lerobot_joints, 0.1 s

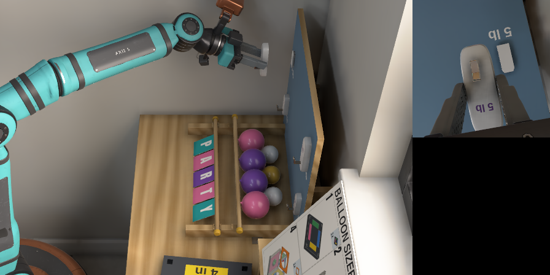R joints -17 3 90 -55 38 63, 860 133 1146, 88 -25 -41, 28 96 0, 36. Camera 298 -1176 2358, 20 65 -73, 96 -29 1
{"j1.pos": -17.4, "j2.pos": 3.3, "j3.pos": 90.3, "j4.pos": -54.6, "j5.pos": 38.2, "j6.pos": 63.2, "grip.pos": 33}

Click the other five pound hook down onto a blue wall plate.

{"j1.pos": -17.8, "j2.pos": 5.9, "j3.pos": 85.4, "j4.pos": -52.4, "j5.pos": 39.9, "j6.pos": 60.4, "grip.pos": 0}
